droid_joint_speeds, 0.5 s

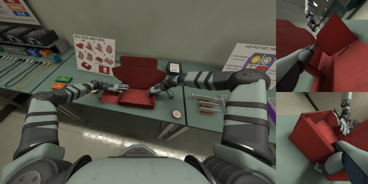R joints 110 32 38 92 9 -26 -99, 509 -113 843, 1 2 -100, 15 99 2, 22, tips 14 27 102, 18 61 105, 3 62 105, -11 61 102. L joints 85 39 53 67 -14 -50 -104, 553 138 828, 6 -47 -88, -9 87 -48, 24, tips 47 -87 63, 22 -120 81, 4 -129 85, -15 -122 82. Torso joints 708. Base. Head 0 54. Camera 127 1 1431, 59 0 -81, 0 -100 0

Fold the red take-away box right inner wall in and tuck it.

[0.00, 0.05, -0.02, 0.01, -0.03, -0.02, -0.04, 0.91, 0.000, 0.000, 0.000, 0.000, 0.000, 0.000, 0.000, 0.000, 0.000, 0.000, 0.000, 0.000, 0.00, 0.00, 0.00, 0.00, 0.00, 0.00, 0.00, 0.68, -0.001, 0.001, 0.000, 0.000, 0.000, 0.000, 0.000, 0.000, 0.000, -0.002, -0.003, -0.002, 0.000, 0.000, 0.000, 0.000, 0.00, 0.00]
